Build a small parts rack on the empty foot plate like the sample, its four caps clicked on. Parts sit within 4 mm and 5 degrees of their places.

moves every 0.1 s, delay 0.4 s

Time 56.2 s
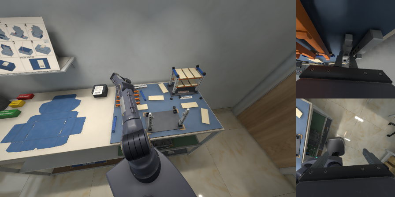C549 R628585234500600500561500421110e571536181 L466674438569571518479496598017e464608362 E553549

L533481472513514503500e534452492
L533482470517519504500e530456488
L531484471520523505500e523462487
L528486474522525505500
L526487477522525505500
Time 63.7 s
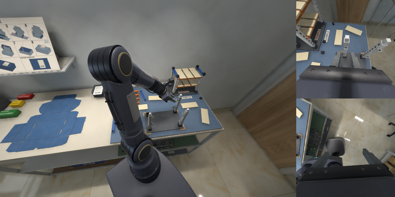C549 R628586234500600500561500421110e571536182 L546630363570570510513501401030e473536308 E553549

L500485499
L500494499
hold
hold
hold
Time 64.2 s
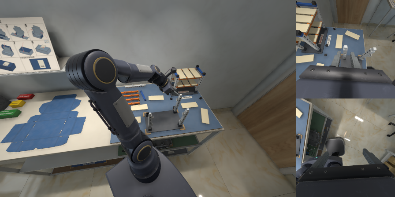C549 R628586234500600500561500421110e571536182 L546615363570571510513501401030e465536301 E553549

B502499500
B509495500
B522487500
B536479501
B546474501
B551471501
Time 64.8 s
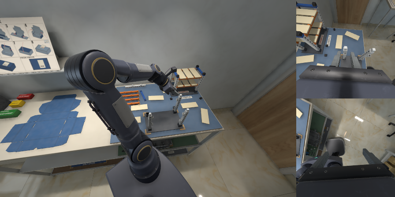C549 R628585234500600500561500421110e571536182 L546615363570570510513501401030e466536301 E553549

B551471501
B547473501
B538479501
B526485501
B512493500
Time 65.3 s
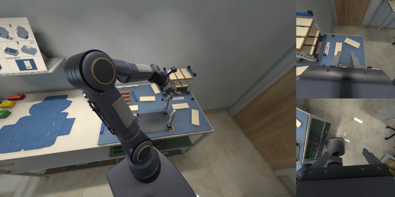C549 R628586234500600500561500421110e570536182 L546615363570571510513501401030e464536301 E553549

hold
hold
hold
hold
hold
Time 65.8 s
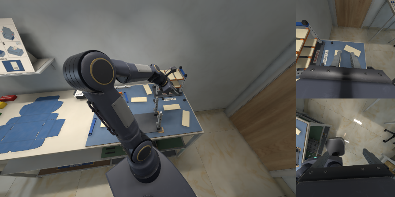C549 R627586233500600500561500421110e569536181 L545615362570571510513501401030e463536301 E553549

hold
hold
L490500507
L480502515500500501506
L467509526500500505500
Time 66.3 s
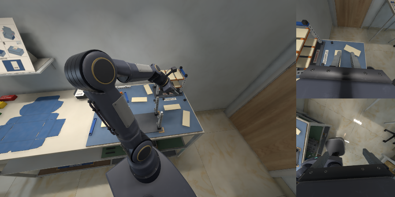C549 R628586234500600500561500421110e570536182 L546615363570571510513501401030e465536301 E553549

L459517532501500509500
L453523537501500515500
L451525537501500521500
L450525537501500525500
L449526536501499527500
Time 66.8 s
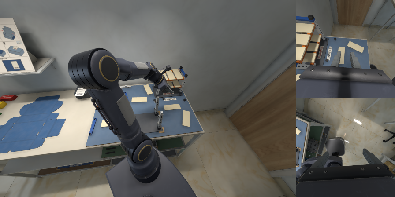C549 R628586234500600500561500421110e570536182 L534619373566575510513502401036e469536304 E553549

L449526536500499528500
L449525537500500528500
L448524537500501528500
L449523536500500528500
L447523537500500528500e536527536
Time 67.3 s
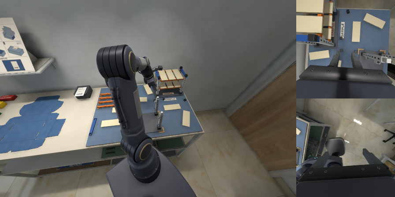C549 R628586234500600500561500421110e570536182 L511631389534594511511507401036e478538314 E553549

L448523537500500528500
L448522537500500528500
L450520536499500528500
L448520537498501528500
L450520536498501527500
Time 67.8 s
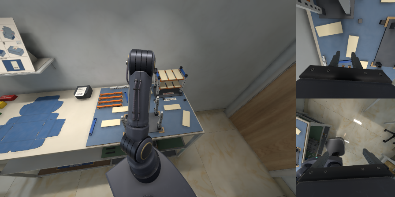C549 R628586234500600500561500421110e570536181 L482644410481598509506510401036e497551336 E553549

L451521535499500523500
L454522535500500519500
L458521532500500513500
L465521528500500507500
L476517518
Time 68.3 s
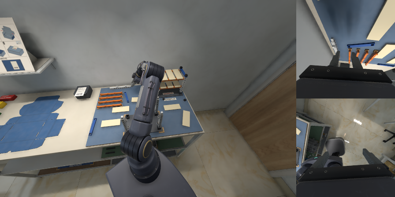C549 R628585234500600500561500421110e570536181 L456655429439579505501507400036e506578355 E553549

L486513510
L495506504
hold
hold
hold
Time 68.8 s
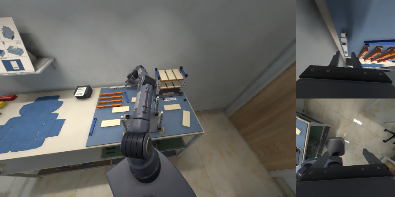C549 R628585233500600500561500421110e570536181 L441665441429571504501507400036e496601364 E553549

hold
hold
L500498498
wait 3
L499505499500500501500
L498512500
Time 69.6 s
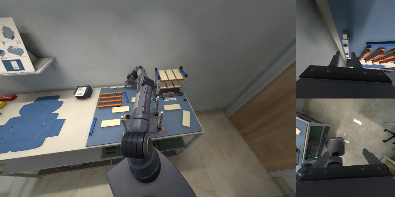C549 R628585234500600500561500421110e570536181 L441665442430571505500507400036e495602365 E553549

L496518500
L494519500
L494515500
L495512499500501500464
L498506499
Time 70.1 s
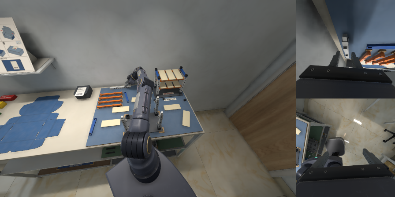C549 R628585234500600500561500421110e570536181 L440669442429570505500507400036e495604365 E553549

L499503498
L500500499
hold
hold
hold
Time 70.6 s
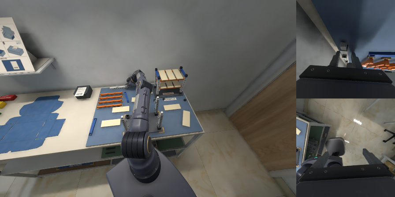C549 R628585234500600500561500421110e570536181 L438676442429570505499507400036e493610366 E553549

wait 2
L500489498
L500480497
L501477495
L502482489501499500500
L504483481503496500500
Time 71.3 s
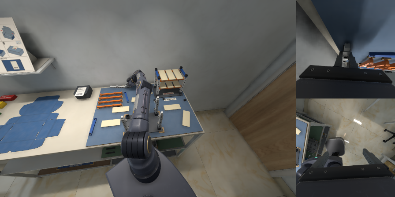C549 R628585234500600500561500421110e570536181 L438676442429570505499507400017e493609366 E553549

L505482475506493500500e524466489
L507480469512487500500
L508479465518481499500
L507481466521477499500
L506482469522475499500
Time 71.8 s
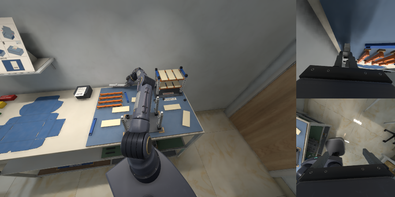C549 R628585233500600500561500421110e570536181 L439666437429570505503510400017e500595363 E553549

L506485472522475499500
L506485473522475499500
L506485472522475499500
L506485472522475500500
L506486472522475500500e523491483
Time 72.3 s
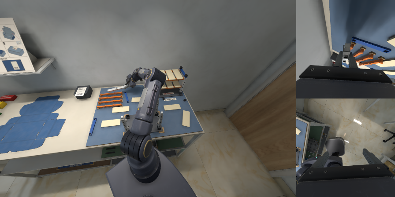C549 R628586234500600500561500421110e570536181 L443658422429570503537541416017e512580354 E553549

L506486473523475500500
L506486473523475501500
L505485472522475501500
L505485472522475501500
L505485473522475501500
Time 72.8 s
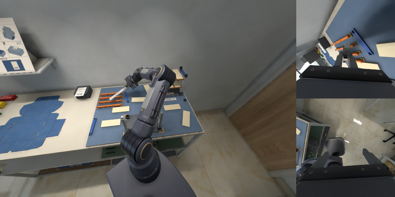C549 R628586234500600500561500421110e570536181 L446651408429571500565565461017e522573346 E553549

L506486473522475501500
L506486472522475501500
L505486472522475501500
L505485472523475501500e522504481
L505486473522476502500e522506481
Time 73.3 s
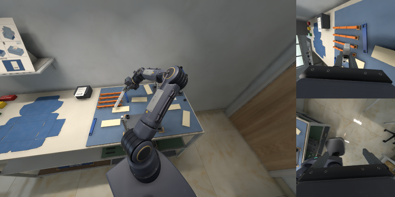C549 R628586234500600500561500421110e570536181 L449644396429571497570570515017e530570339 E553549

L506486473522475502500e522507481
L506486473522475502500
L505486473522475502500
L505486472522475503500
L506485470522475503500
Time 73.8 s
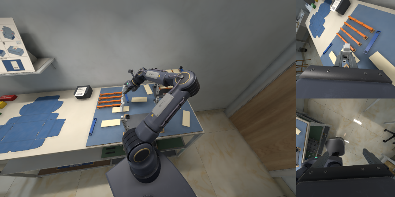C549 R628585234500600500561500421110e570536181 L452637381430571494546552572017e543571327 E553549

L507484466521476503500
L508482461519478502500
L508484461514485502500
L507488465508491501500
L504500478
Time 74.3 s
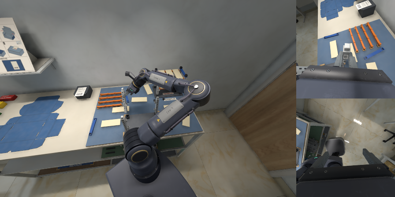C549 R628586234500600500561500421110e570536181 L456630366430571492506518598017e553575316 E553549

L501509490
L499510498
hold
L499500500500500500500
hold
